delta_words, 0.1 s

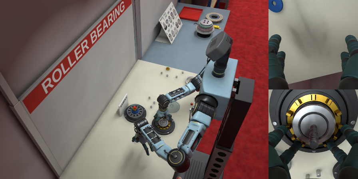R 133 1460 1064, 0 100 0, -94 0 -35, 93, tips 18 -53 131, 19 56 131, -19 35 132, -19 -32 132. L -18 1325 778, 0 100 0, 69 0 -72, 112, tips 19 66 131, 19 -66 131, -19 -66 131, -19 66 131. Base. Camera 1499, -4 72 69, 100 5 0

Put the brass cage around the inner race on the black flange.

R down 4 tipaway 0 close 15t500520501i500470501m500490499r500507499 L right 0 tipaway 0t500500500r500500500 B500500500
